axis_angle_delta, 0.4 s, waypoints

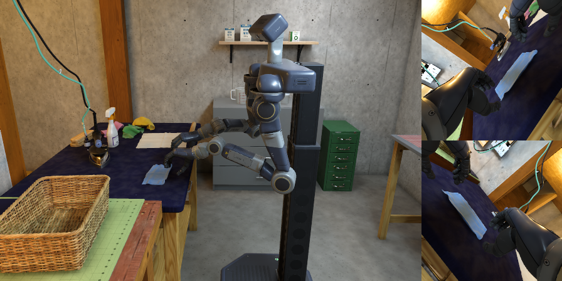R 459 -99 932, 50 0 -86, 80 37 47, 40, tips 15 19 124, 21 74 126, 4 74 125, -12 75 122, -27 77 109. L 457 92 931, 50 1 -87, -79 40 -45, 40, tips 15 -19 124, 21 -74 126, 4 -74 125, -12 -75 122, -28 -77 109. Base. Camera 241 1424 1511, 4 -95 -32, -100 -4 0

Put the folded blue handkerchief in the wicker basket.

right position: 0.0 -0.6 0.2; rotation: 0.35 0.84 -0.41 1.2; gripper: 4.0; thumb: 0.0 0.0 0.0; index: 0.0 0.0 0.0; middle: 0.0 0.0 0.0; ring: 0.0 0.0 0.0; little: 0.0 0.0 0.0
left position: 0.5 -0.1 0.1; rotation: 0.06 0.48 -0.87 3.4; gripper: 4.2; thumb: 0.0 0.2 0.0; index: 0.0 -0.1 0.0; middle: 0.0 -0.2 0.0; ring: 0.0 -0.2 0.0; little: 0.0 -0.2 0.0
base: 0.0 0.0 0.0
